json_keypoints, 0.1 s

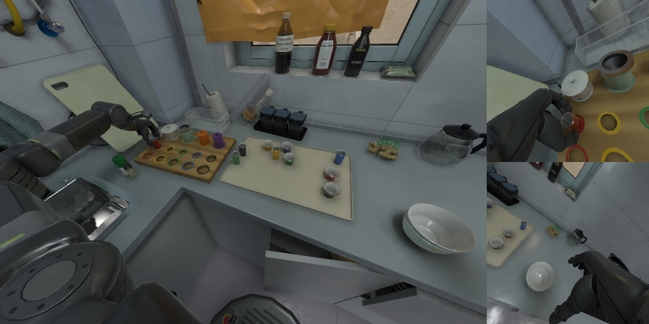R 443 -255 1055, 0 0 -100, 100 0 0, 96, tips 15 -12 123, 21 106 124, 4 106 125, -13 107 122, -28 104 102. L 422 727 859, 2 -1 -100, -82 -58 -1, 41, tips 15 -19 124, 23 -75 126, 6 -75 126, -10 -41 59, -22 -41 54. Base. Head 32 37. Camera 144 47 1273, 58 42 -70, 52 -85 -8
{"right": {"points": [443.3, -254.5, 1174.7, 385.1, -254.5, 1054.8, 501.1, -254.6, 1054.6], "thumb": [14.9, -12.0, 123.1], "index": [21.1, 105.6, 124.2], "middle": [3.9, 106.3, 125.3], "ring": [-12.6, 106.7, 121.6], "little": [-28.1, 104.3, 102.2]}, "left": {"points": [419.4, 728.3, 978.5, 396.8, 709.6, 858.2, 446.7, 744.6, 858.8], "thumb": [14.7, -19.2, 124.2], "index": [23.3, -75.0, 125.6], "middle": [6.0, -75.3, 125.6], "ring": [-10.0, -41.0, 59.4], "little": [-22.4, -41.4, 53.9]}, "base": [0.0, 0.0, 0.000], "head": [0.550, 0.644]}

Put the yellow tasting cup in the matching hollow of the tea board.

{"right": {"points": [443.3, -254.7, 1174.6, 385.1, -254.6, 1054.7, 501.1, -254.7, 1054.5]}, "left": {"points": [419.3, 728.3, 978.8, 396.0, 709.0, 858.5, 447.4, 745.1, 859.2], "thumb": [14.8, -18.0, 124.2], "index": [23.3, -75.6, 125.5], "middle": [5.9, -76.0, 125.6], "ring": [-10.0, -40.6, 63.7], "little": [-21.4, -39.5, 56.9]}, "base": [0.1, 0.2, 0.000]}
